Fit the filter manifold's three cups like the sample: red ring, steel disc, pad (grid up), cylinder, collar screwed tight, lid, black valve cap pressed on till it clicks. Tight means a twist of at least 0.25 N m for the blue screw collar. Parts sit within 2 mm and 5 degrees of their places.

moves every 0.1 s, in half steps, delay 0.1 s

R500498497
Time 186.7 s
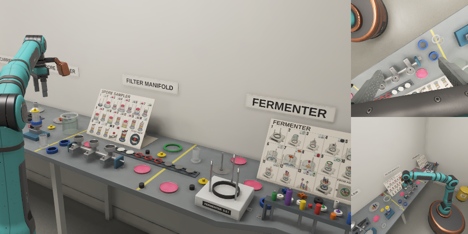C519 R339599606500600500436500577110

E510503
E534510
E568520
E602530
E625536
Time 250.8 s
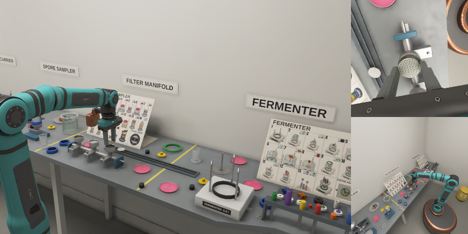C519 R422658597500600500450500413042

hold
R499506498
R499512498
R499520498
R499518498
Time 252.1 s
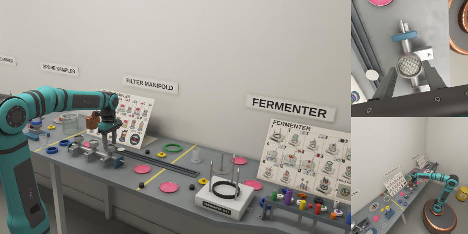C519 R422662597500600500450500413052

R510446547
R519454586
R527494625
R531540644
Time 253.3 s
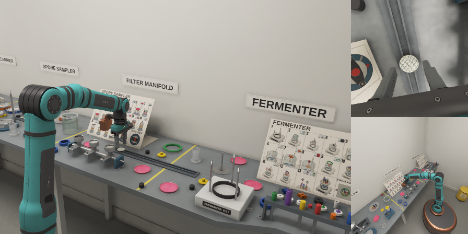C519 R429677632500600500450500414052

hold
R499508498
R498520501
R498530501
R498532501
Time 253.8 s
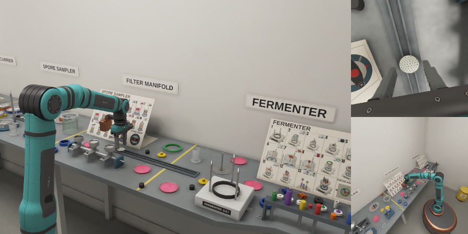C519 R429679632500600500450500414052

R499522498
R499510498500500500497
hold
hold
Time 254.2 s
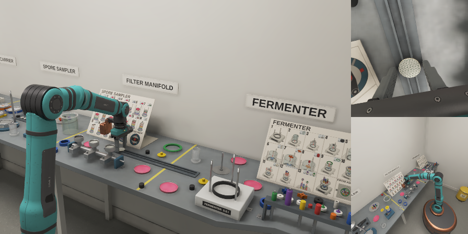C519 R429683633500600500450500414052

hold
hold
hold
R501498497500500500497
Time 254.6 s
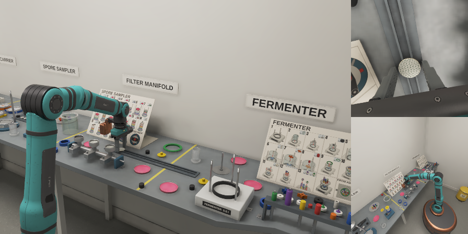C519 R429683633500600500450500414049

hold
R501498497500500500497
hold
R498496497500500500497
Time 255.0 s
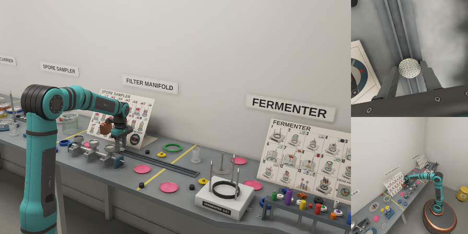C519 R429683633500600499450500414043

hold
R498492497
R496472498
R486446496
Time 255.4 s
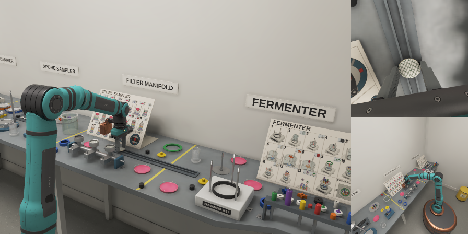C519 R429683633500600499450499414042

R454410492503498501500
R416386486
R378376480500496500500
R353380476500496500500
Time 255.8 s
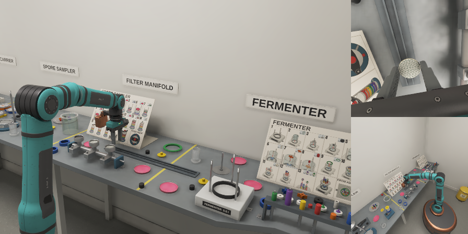C519 R421670632500600500450500413042

R337394475
R330412473501496502500
R326446474501496502500
R334482474499494503500
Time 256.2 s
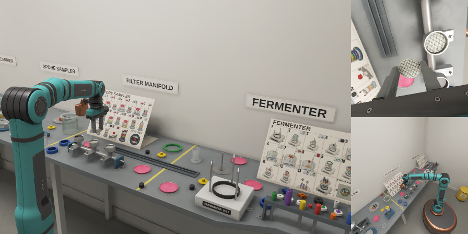C519 R400655629501600500452500412042

R369520479
R408542485
R452538491
hold
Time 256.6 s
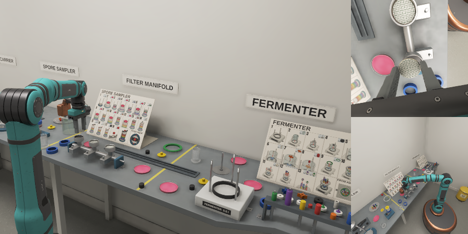C519 R376656625500600500454500411042

R494508496500500500500
R498500496
hold
hold
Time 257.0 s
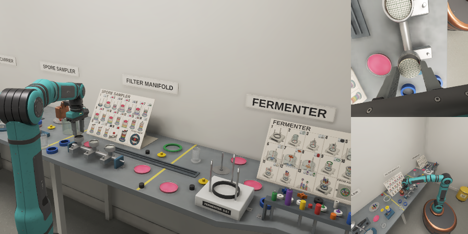C519 R374658625500600500454500411042

R499504498
R499512498
R499518498
R501520497
hold
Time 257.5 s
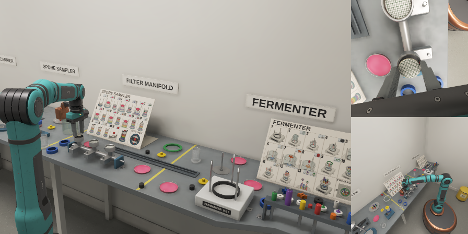C519 R374660625500600500454500411042

R500506496500500500510
hold
hold
hold
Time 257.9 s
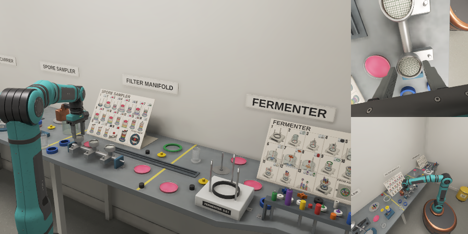C519 R374662625500600500454500411052

R499494498
R497474499
R486450503500498500500
R454426515500490500500
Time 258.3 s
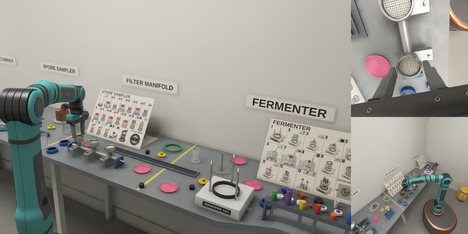C519 R374662625500600500454500411052

R413416528500482500500
R372424543500474500500
R343442552500470500504
R329464556501470502500
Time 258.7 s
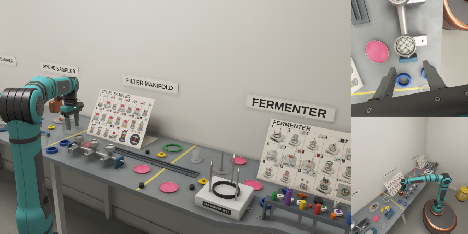C519 R364649629500600500461500408052

R321480558501472502500
R317490557501476502500
R316494555501480502500
R314498557500482502500
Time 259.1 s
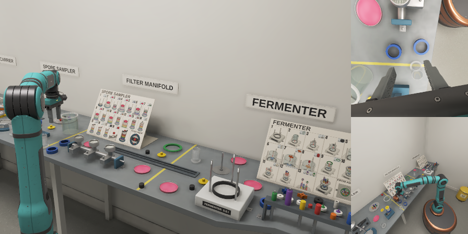C519 R340645637500600500475500403056

R316500558500484502500
R319504563500484502500
R321506568500484502500
R326510580500480502500
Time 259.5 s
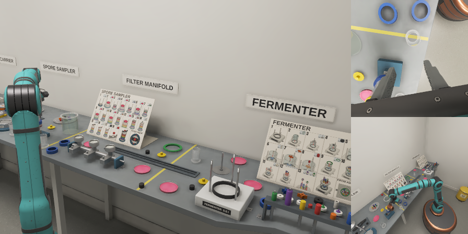C519 R307645648500600500485500401056

R332514589500478500500
R339522602500476500500
R348532608500476500500
R361552608502474502500
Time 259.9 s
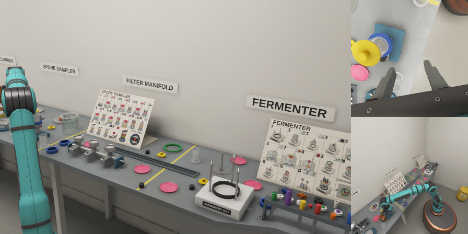C519 R281647662501600499497499400056

R380570600502476502500
R411580575502482502500
R444574548500488500500
R472550521
